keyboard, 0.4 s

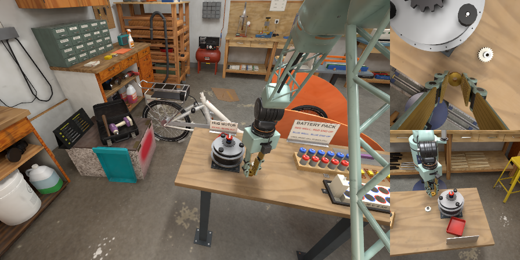R 267 665 555, 0 100 -1, 97 0 26, 32. Base. Camera 732, 0 60 80, 100 0 0

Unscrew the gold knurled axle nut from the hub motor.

> f38 e2 x32
